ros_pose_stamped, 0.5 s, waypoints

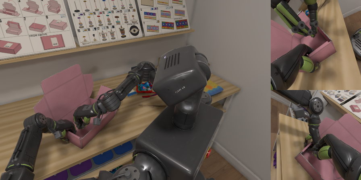R 452 90 866, 23 13 -96, 86 43 27, 0, tips 14 41 124, 21 51 125, 4 50 125, -12 51 122, -28 53 110. L 511 131 775, 1 -1 -100, -10 99 -1, 9, tips 15 -36 122, 21 -60 124, 4 -60 124, -12 -59 122, -27 -61 109. Base. Camera -79 387 1466, 49 -66 -57, -80 -61 2
right_pose: {position: {x: 0.4519, y: 0.0898, z: 0.8662}, orientation: {x: 0.520, y: 0.843, z: 0.116, w: 0.068}}
right_gripper: {position: 0.0000}
right_thumb: {thumb_x: 0.0143, thumb_y: 0.0409, thumb_z: 0.1242}
right_index: {index_x: 0.0210, index_y: 0.0507, index_z: 0.1254}
right_middle: {middle_x: 0.0042, middle_y: 0.0495, middle_z: 0.1250}
right_ring: {ring_x: -0.0122, ring_y: 0.0514, ring_z: 0.1219}
right_little: {little_x: -0.0278, little_y: 0.0528, little_z: 0.1096}
left_pose: {position: {x: 0.5105, y: 0.1308, z: 0.7747}, orientation: {x: -0.051, y: 0.999, z: -0.005, w: 0.003}}
left_gripper: {position: 0.0090}
left_thumb: {thumb_x: 0.0147, thumb_y: -0.0363, thumb_z: 0.1225}
left_index: {index_x: 0.0211, index_y: -0.0601, index_z: 0.1243}
left_middle: {middle_x: 0.0042, middle_y: -0.0605, middle_z: 0.1243}
left_ring: {ring_x: -0.0122, ring_y: -0.0592, ring_z: 0.1216}
left_little: {little_x: -0.0274, little_y: -0.0607, little_z: 0.1094}
base: {forward: 0.0000, left: 0.0000, turn_left: 0.000}

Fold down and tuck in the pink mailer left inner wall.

right_pose: {position: {x: 0.4510, y: 0.0929, z: 0.8661}, orientation: {x: 0.520, y: 0.843, z: 0.116, w: 0.068}}
right_thumb: {thumb_x: 0.0153, thumb_y: 0.0443, thumb_z: 0.1233}
right_index: {index_x: 0.0206, index_y: 0.0478, index_z: 0.1243}
right_middle: {middle_x: 0.0042, middle_y: 0.0488, middle_z: 0.1251}
right_ring: {ring_x: -0.0122, ring_y: 0.0513, ring_z: 0.1219}
right_little: {little_x: -0.0277, little_y: 0.0527, little_z: 0.1096}
left_pose: {position: {x: 0.5103, y: 0.1306, z: 0.7741}, orientation: {x: -0.091, y: 0.996, z: -0.001, w: 0.002}}
left_gripper: {position: 0.0000}
left_thumb: {thumb_x: 0.0158, thumb_y: -0.0412, thumb_z: 0.1215}
left_index: {index_x: 0.0210, index_y: -0.0575, index_z: 0.1235}
left_middle: {middle_x: 0.0042, middle_y: -0.0576, middle_z: 0.1235}
left_ring: {ring_x: -0.0122, ring_y: -0.0575, ring_z: 0.1206}
left_little: {little_x: -0.0274, little_y: -0.0595, little_z: 0.1094}
